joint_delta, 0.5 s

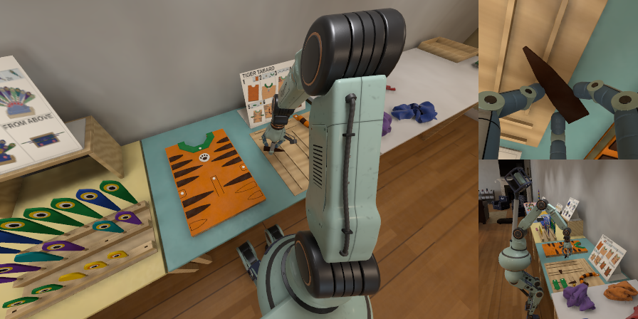R joints 25 26 109 8 36 -111, 403 -199 74, 1 0 -100, 18 98 0, 37, tips 0 -26 146, 24 14 146, -23 13 146. Torso joints 216. Base. Head -28 55. Camera 39 176 692, 50 -27 -82, -47 -88 0

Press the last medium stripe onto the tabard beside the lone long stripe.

R451446602492452942485t500502500i496498499m503499499 B500500500
